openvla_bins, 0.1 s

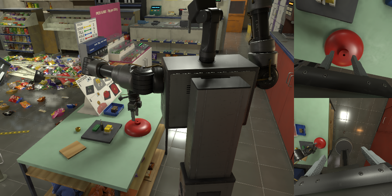R 300 -382 1204, 2 88 47, 100 -4 4, 110. L -77 119 1371, 3 88 47, 29 -45 84, 54. Base. Camera 1623, -2 -88 -47

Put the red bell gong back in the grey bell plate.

128 128 128 128 128 128 255 131 127 128 128 128 128 126 128 128 128
